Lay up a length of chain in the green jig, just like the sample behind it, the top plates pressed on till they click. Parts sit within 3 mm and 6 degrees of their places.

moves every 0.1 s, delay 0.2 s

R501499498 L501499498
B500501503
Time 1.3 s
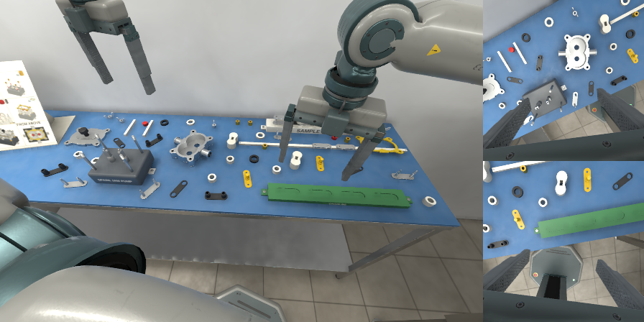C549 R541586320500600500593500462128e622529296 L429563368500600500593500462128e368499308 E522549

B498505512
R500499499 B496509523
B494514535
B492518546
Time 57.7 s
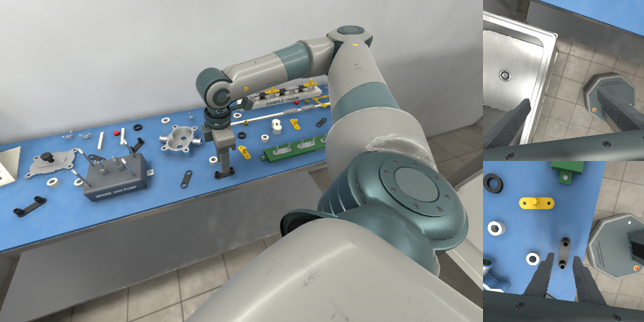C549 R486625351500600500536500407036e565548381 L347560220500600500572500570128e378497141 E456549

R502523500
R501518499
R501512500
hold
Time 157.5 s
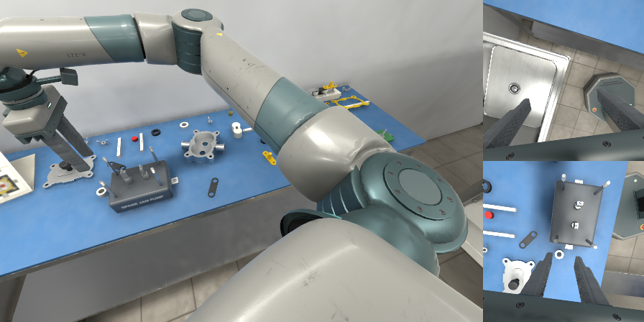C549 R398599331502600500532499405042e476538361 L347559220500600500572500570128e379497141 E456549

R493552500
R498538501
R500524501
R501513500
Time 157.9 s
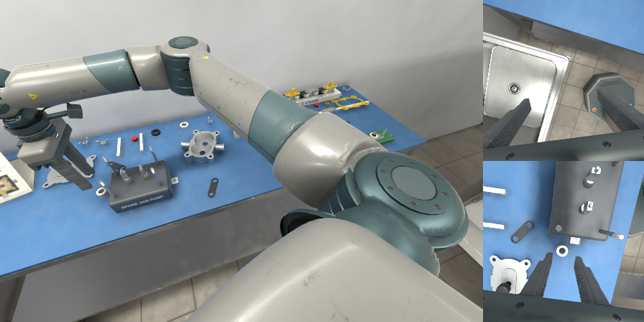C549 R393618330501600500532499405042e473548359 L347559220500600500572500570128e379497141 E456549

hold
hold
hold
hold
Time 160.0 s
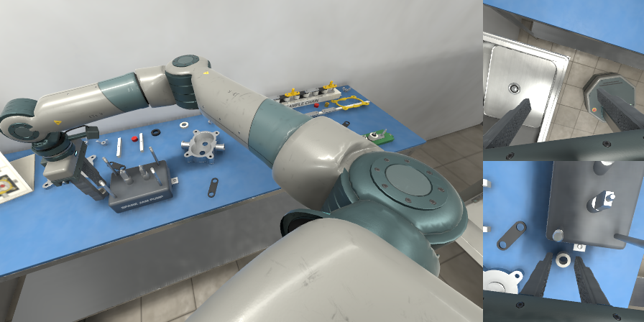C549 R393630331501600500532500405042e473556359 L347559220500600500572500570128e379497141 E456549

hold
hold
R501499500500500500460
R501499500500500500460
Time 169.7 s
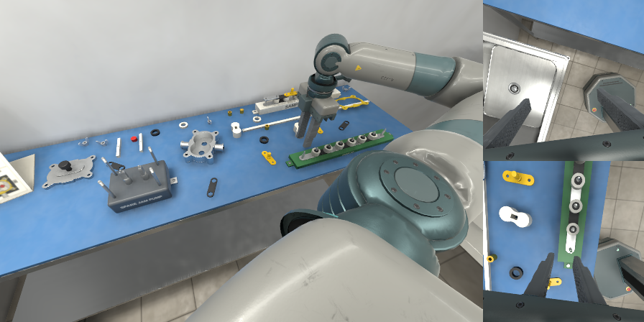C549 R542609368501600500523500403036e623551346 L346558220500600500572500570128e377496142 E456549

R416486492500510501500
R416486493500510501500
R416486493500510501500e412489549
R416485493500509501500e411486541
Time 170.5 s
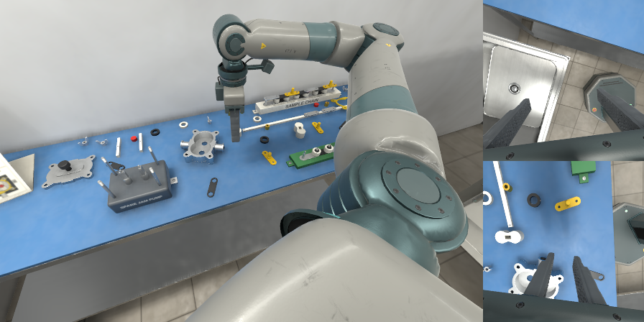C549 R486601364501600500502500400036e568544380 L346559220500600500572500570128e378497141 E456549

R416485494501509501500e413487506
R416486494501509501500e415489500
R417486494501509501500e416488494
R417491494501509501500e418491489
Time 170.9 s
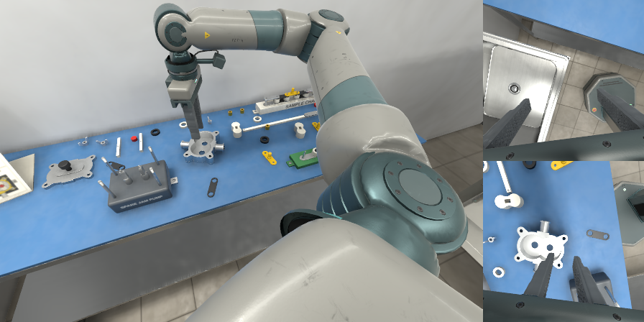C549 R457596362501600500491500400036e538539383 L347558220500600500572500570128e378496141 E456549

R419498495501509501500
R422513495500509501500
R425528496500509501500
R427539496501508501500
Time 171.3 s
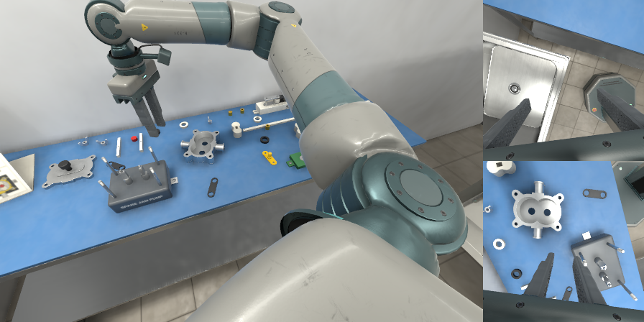C549 R430595360501600500480500402036e512537379 L347559220500600500572500570128e379497141 E456549

R430543497501508501500
R435542497501507501500
R441539498501507502500
R454534498501505502500
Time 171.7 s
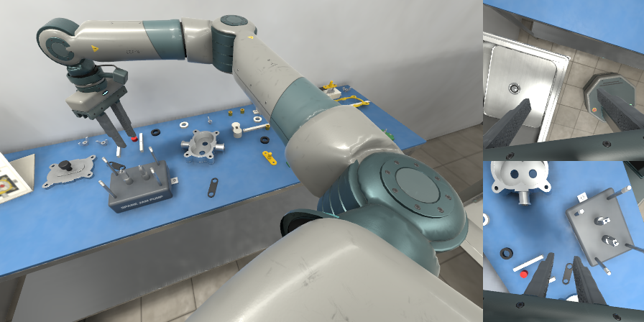C549 R408606359502600499472500404036e489543370 L347559220500600500572500570128e379497141 E456549

R467528500501504502500
R482520501
R492513502
hold
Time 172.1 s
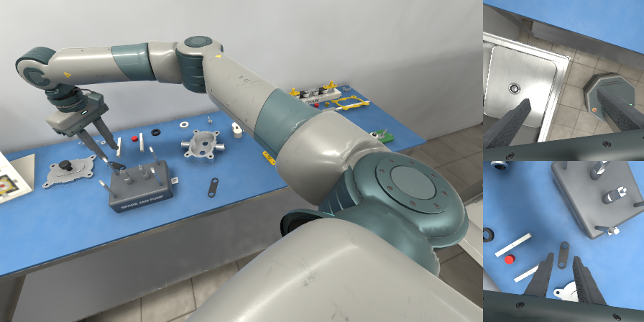C549 R392618358501600499466500406036e477549362 L347559220500600500572500570128e379497141 E456549

R501503501
hold
hold
hold
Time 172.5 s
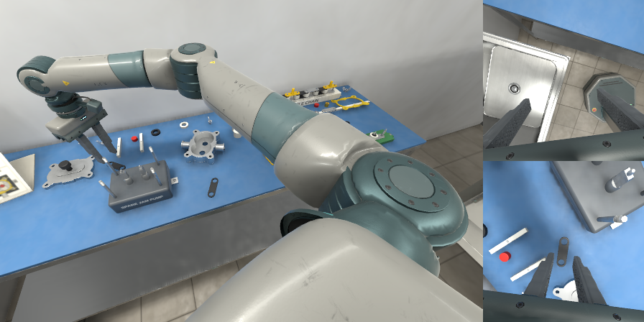C549 R391620358500600500466500406036e476550362 L347559220500600500572500570128e379497141 E456549

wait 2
R503499500
R503499501
R503499501
hold
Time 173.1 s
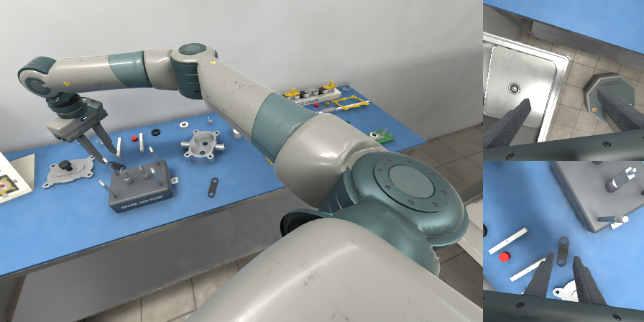C549 R391620358500600500466500406036e477550362 L347559220500600500572500570128e379497141 E456549

hold
hold
R502503500
R502509500
R502517500
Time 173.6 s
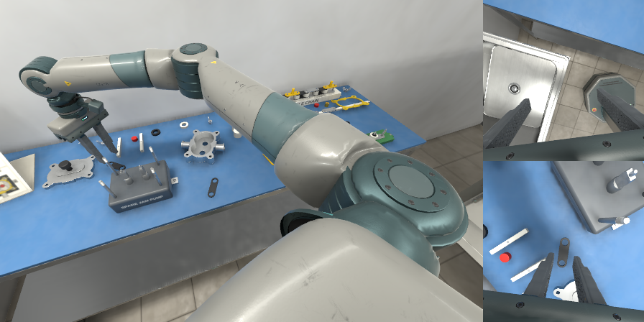C549 R392620358500600500466500406036e477550362 L347559220500600500572500570128e379497141 E456549

R501522500500499500500
R501524500
R501523500
R502518500
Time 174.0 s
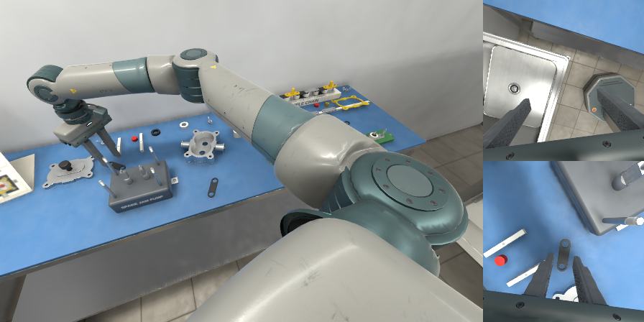C549 R392628358501600500466500406036e477554362 L347559220500600500572500570128e379497141 E456549

R502511500
R502505499
hold
hold
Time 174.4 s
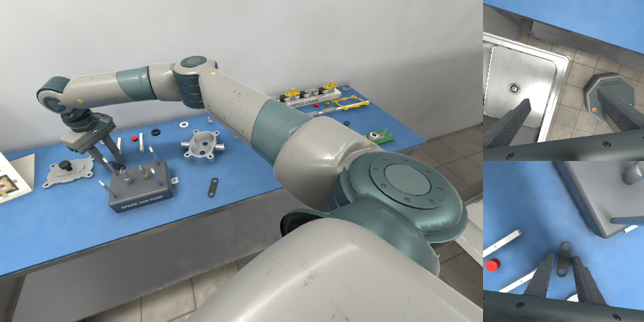C549 R392632358501600500466500406036e477557362 L347559220500600500572500570128e379497141 E456549

hold
R501499500500500500463
hold
hold
hold
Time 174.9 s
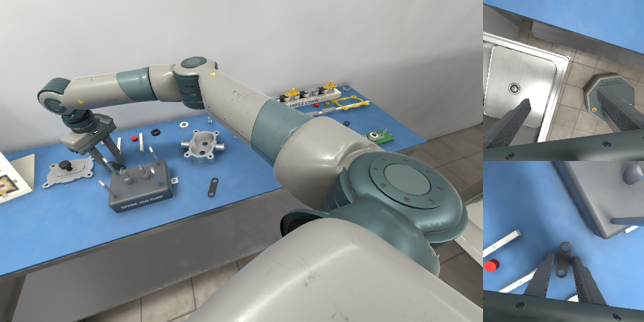C549 R392632358501600500466500406022e476557362 L347559220500600500572500570128e379497141 E456549

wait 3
R502495500
R502490500
R504477500
R510466501
R527457503500498500500
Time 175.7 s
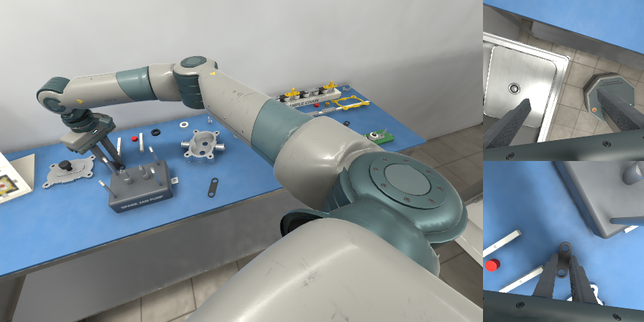C549 R392629358501600500467500406021e477556362 L347559220500600500572500570128e379497141 E456549

R546456506500496500500
R566464508500494500500
R578475510499494500500
R586487511499493499500
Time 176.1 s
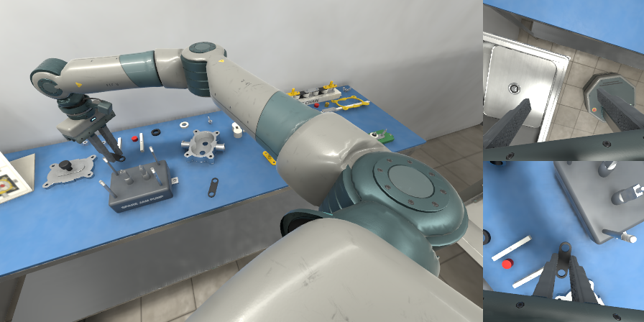C549 R404616360500600501470501405021e489548370 L347559220500600500572500570128e379497141 E456549

R588495511499493499500e578496528
R589499511499493499500
R589500511499493499500
R589499511499492499500
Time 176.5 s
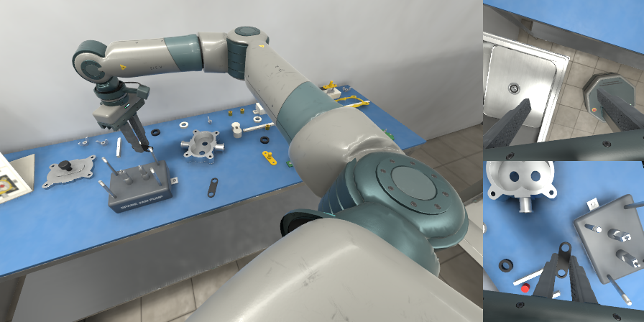C549 R431612364499600501478501403021e515545380 L347557220500600500572500570128e379496141 E456549

R590499511499492499500
R590500511499492499500
R589501511499493499500e587502495
R589501511499493499500
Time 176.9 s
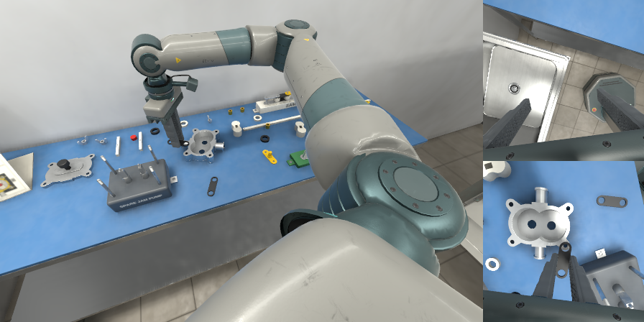C549 R460611367499600500486500401021e544545384 L347557220500600500572500570128e379496141 E456549

R589501510500492499500
R589501510500492499500
R589500510500492499500
R588499511500493499500
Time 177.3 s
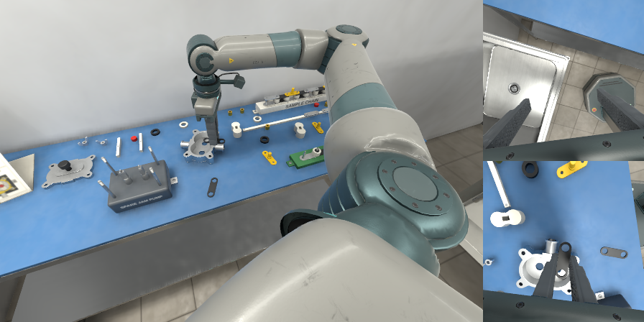C549 R489613371500600500495500400021e574548378 L347558220500600500572500570128e378497141 E456549

R588499511500493499500
R588500511500493499500
R588500510500493499500
R587500510500493499500
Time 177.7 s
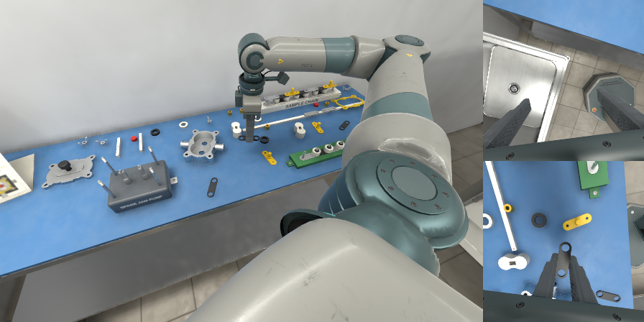C549 R515613375500600500503500400021e603550364 L346558220500600500572500570128e378496141 E456549

R587499510500492499500
R587499511500492499500
R588499510500492499500
R588500510500493499500
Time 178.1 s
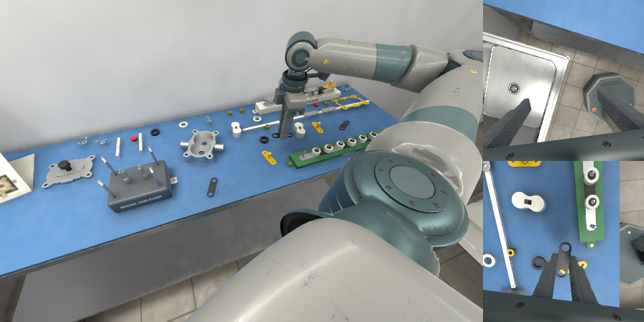C549 R544613379500600500511500401021e624550344 L346558220500600500572500570128e378496141 E456549

R587500510500493500500
R587499511501493500500
R587499511501492499500
R587499511501492499500
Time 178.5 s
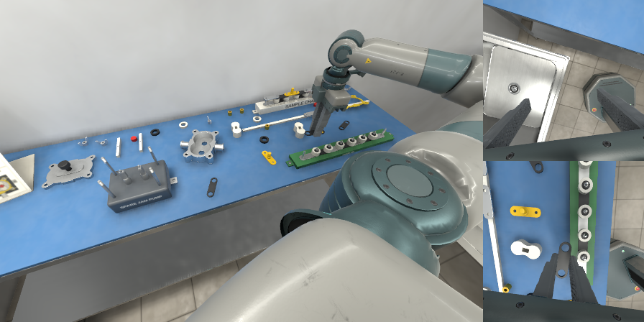C549 R572613382500600499519499402021e637549324 L346558220500600500572500570128e377496141 E456549

R586500510500492499500
R582500509500493499500
R575500508501494499500
R558504507501495499500
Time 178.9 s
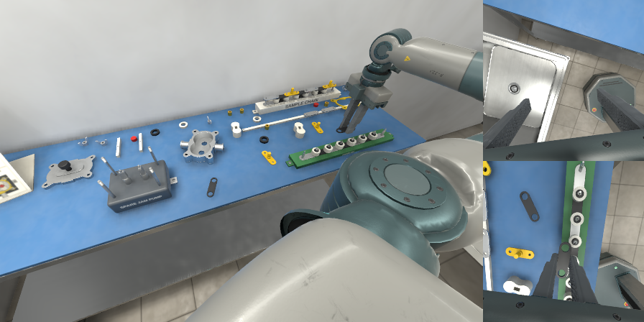C549 R605613387499600499529499404021e642547311 L346558220500600500572500570128e377496142 E456549

R540508505
R522510502
R509509501
hold
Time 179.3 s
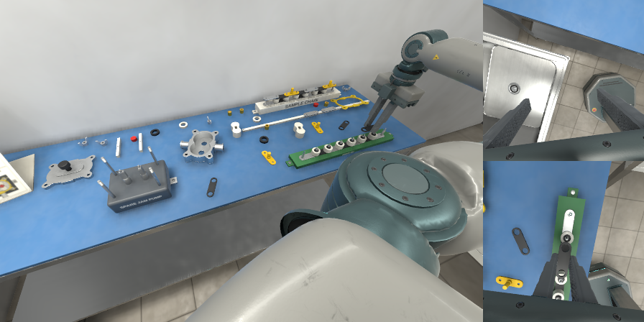C549 R621615389500600500533500406021e643546307 L346558220500600500572500570128e377496142 E456549

hold
hold
R500499499
hold
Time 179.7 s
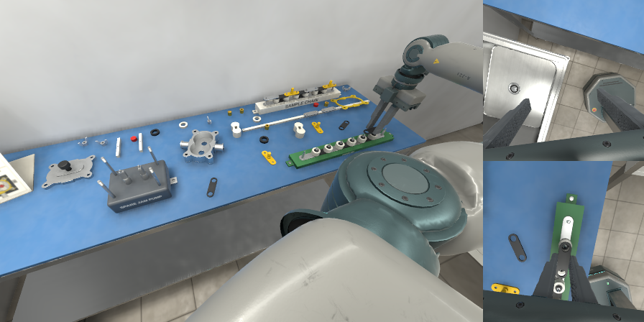C549 R621617389500600500533500406021e643546307 L346558220500600500572500570128e377496142 E456549

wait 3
R499499498
hold
R499499498
hold
hold
R500500499500499500500
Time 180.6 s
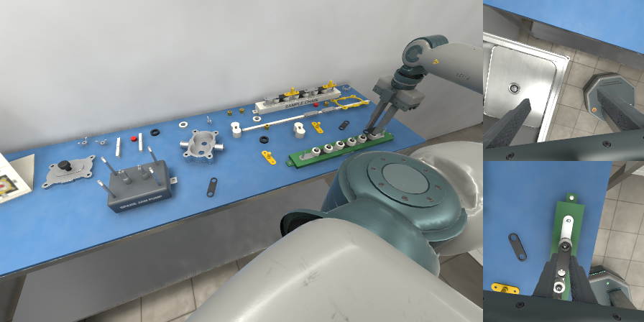C549 R621617389500600500533500406021e643546307 L346558220500600500572500570128e377496142 E456549

R500502499
R499504499
R500505499500499500500
R500505499
R500505499
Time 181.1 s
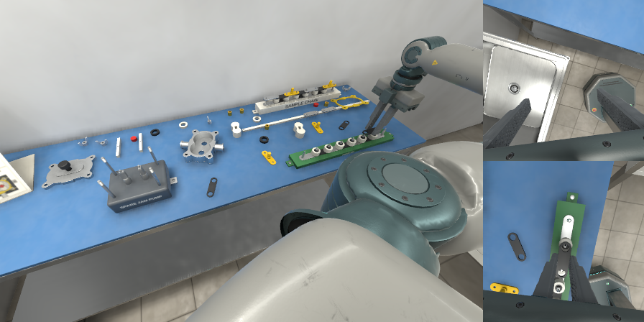C549 R621618389500600500534500406021e643546307 L346558220500600500572500570128e377496142 E456549

R500505499
R500505498
R500505498
R500505499
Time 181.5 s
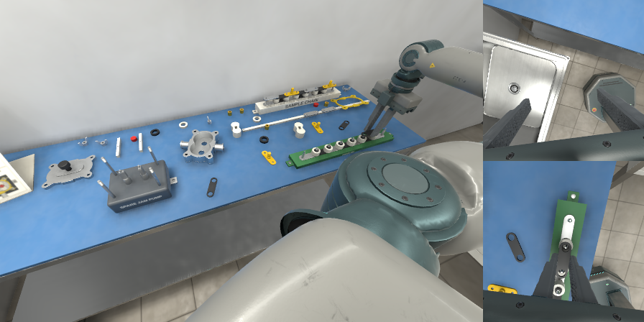C549 R621620389500600500535500406021e643546307 L346558220500600500572500570128e377496142 E456549

R500504499
R501504499
hold
R501501499
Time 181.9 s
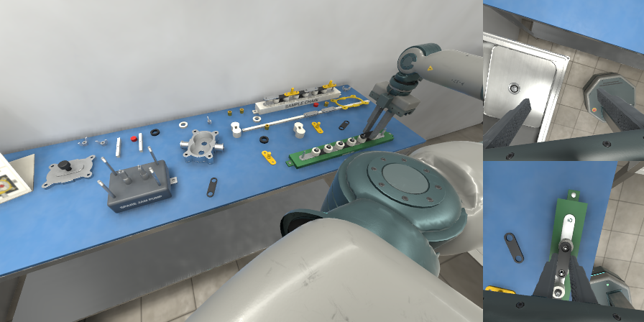C549 R621622389500600500535500406021e643546307 L346558220500600500572500570128e377496142 E456549

hold
hold
R500499499500500500515
hold
hold
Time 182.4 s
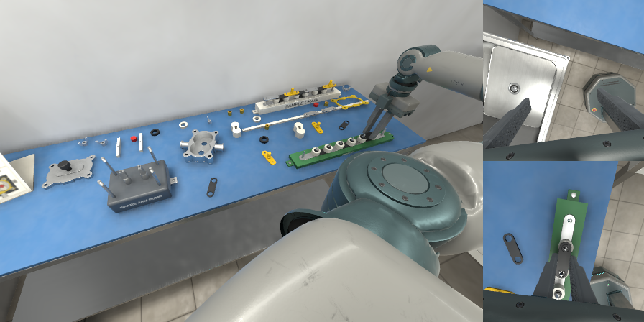C549 R621623389500600500535500406037e643546307 L346558220500600500572500570128e377496142 E456549

hold
R500497499
R500495499
R499487500500499500500
R498477503500498500500e499498503
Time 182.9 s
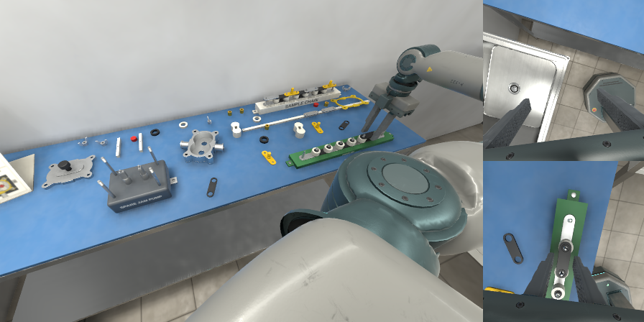C549 R621622389500600500535500406036e643546307 L346558220500600500572500570128e377496142 E456549

R493473516500491500500e495499516
R486477535500481500500e488501534
R480487551500473500500e480502551
R476498559500470500500
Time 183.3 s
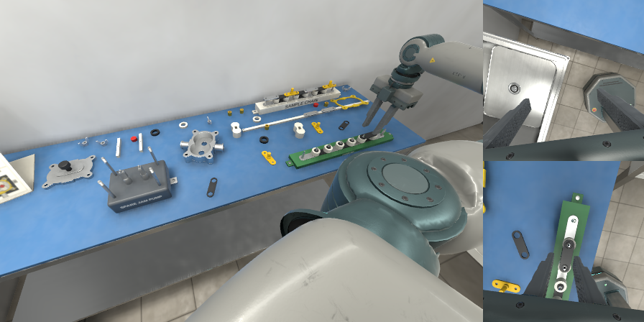C549 R618614396500600500547500412036e641546312 L346559220500600500572500570128e377496142 E456549

R478507553500473500500
R483513540501479500500
R490515524501487499500
R496512510501493499500
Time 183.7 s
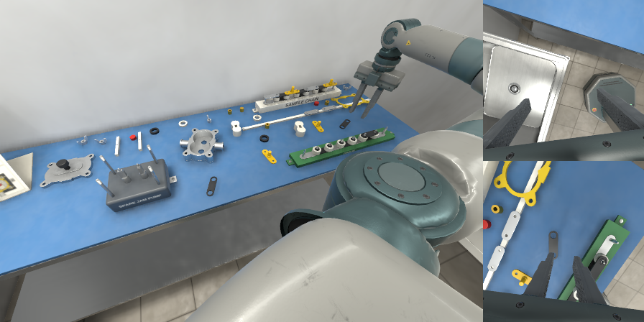C549 R611615412500600499570499429036e634545329 L346556220500600500572500570128e378495141 E456549

R499507503
hold
hold
hold
